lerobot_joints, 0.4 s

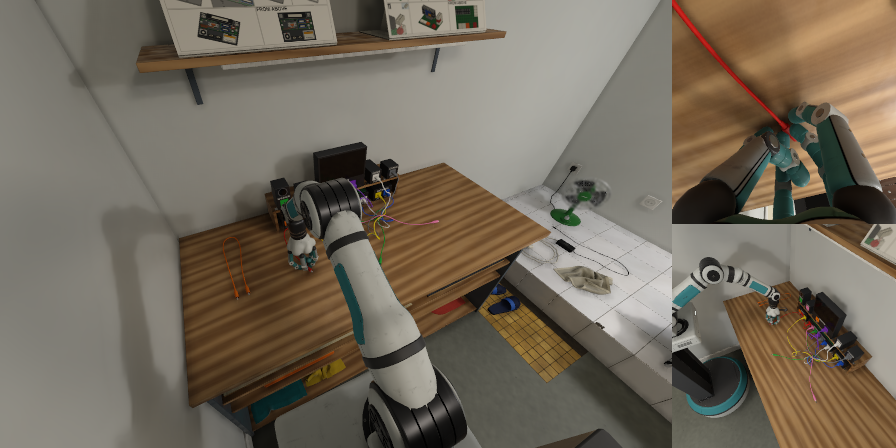R joints -1 55 78 -3 54 165, 657 -2 17, -14 -5 -99, -94 -31 15, 22, tips 0 28 100, 21 -7 146, 10 10 147, -10 10 147, -21 -7 147. Torso joints 683. Base. Camera 19 153 835, 67 -30 -68, -41 -91 0
{"j1.pos": -0.9, "j2.pos": 55.3, "j3.pos": 78.5, "j4.pos": -3.3, "j5.pos": 54.3, "j6.pos": 164.8, "grip.pos": 14, "thumb_x.pos": 0.0, "thumb_y.pos": 27.9, "thumb_z.pos": 99.5, "index_x.pos": 21.2, "index_y.pos": -6.8, "index_z.pos": 146.5, "middle_x.pos": 10.3, "middle_y.pos": 10.3, "middle_z.pos": 147.2, "ring_x.pos": -9.5, "ring_y.pos": 10.2, "ring_z.pos": 147.2, "little_x.pos": -21.4, "little_y.pos": -6.5, "little_z.pos": 146.5, "t1.pos": 683.0, "forward.pos": 0.0, "left.pos": 0.0, "turn_left.pos": 0.0}

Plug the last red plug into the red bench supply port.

{"j1.pos": -0.9, "j2.pos": 55.0, "j3.pos": 78.9, "j4.pos": -3.3, "j5.pos": 54.2, "j6.pos": 164.8, "grip.pos": 4, "thumb_x.pos": 0.0, "thumb_y.pos": 28.0, "thumb_z.pos": 100.3, "index_x.pos": 20.8, "index_y.pos": -6.9, "index_z.pos": 146.3, "middle_x.pos": 2.8, "middle_y.pos": 8.9, "middle_z.pos": 144.4, "ring_x.pos": -1.2, "ring_y.pos": 10.4, "ring_z.pos": 144.9, "little_x.pos": -21.3, "little_y.pos": -6.6, "little_z.pos": 146.5, "t1.pos": 682.9, "forward.pos": -0.1, "left.pos": 0.0, "turn_left.pos": 0.0}
